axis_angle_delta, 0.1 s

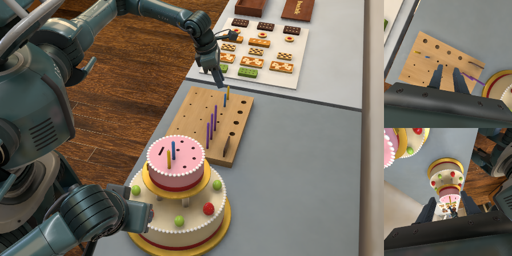R 379 -228 1193, 0 62 -79, -100 0 0, 60. L 452 437 1042, 35 4 -94, 12 -99 0, 26. Base. Camera 586 -682 1822, -15 74 -66, 98 20 0

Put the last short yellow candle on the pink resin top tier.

right rotation: -0.11 -0.62 -0.78 0.2
left position: 0.7 5.1 -2.0; rotation: -0.01 -0.01 1.00 4.8
base: 0.0 0.0 0.0
